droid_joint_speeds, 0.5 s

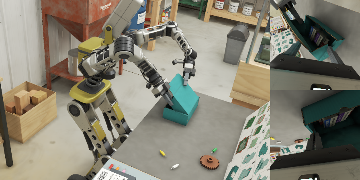R joints 134 14 -133 124 -118 54 125, 463 -63 102, 69 2 -72, 5 100 8, 5. L joints 108 56 -113 105 -46 39 40, 475 111 118, 20 -75 -63, -15 61 -78, 89. Torso joints 345. Base. Camera 842 -1420 1020, -34 78 -53, 89 45 9

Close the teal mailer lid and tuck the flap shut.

[0.03, 0.17, 0.09, 0.13, -0.01, 0.08, -0.07, 0.78, -0.03, -0.01, 0.00, -0.01, 0.00, -0.02, -0.02, 0.20, -0.002, 0.000, 0.000, 0.000]
